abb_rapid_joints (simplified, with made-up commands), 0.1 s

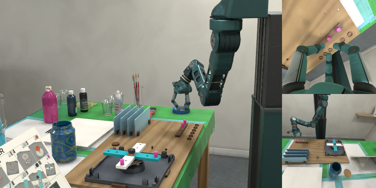R joints 79 26 94 41 -106 118, 235 -418 137, 0 0 -100, -100 0 0, 28, tips 0 -22 152, 19 11 152, -19 11 152. Torso joints 685. Base. Camera 333 1608 753, 6 -97 -25, -100 -6 -3
MoveAbsJ [78.6,26.1,93.7,40.7,-105.5,118.0], v10, fine, tool0;
g_MoveTo 27.5;
Set_thumb [0.0,-22.3,152.1];
Set_index [19.0,11.0,152.4];
Set_middle [-19.0,10.9,152.2];
Set_torso [685.2];
Set_base [0.0,0.0,0.0];

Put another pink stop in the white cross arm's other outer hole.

MoveAbsJ [78.5,26.2,94.3,40.8,-106.1,118.6], v200, fine, tool0;
Set_thumb [0.0,-22.4,152.1];
Set_index [18.8,11.4,152.3];
Set_middle [-19.3,10.7,152.1];
Set_torso [660.3];
Set_base [-0.1,0.0,0.0];
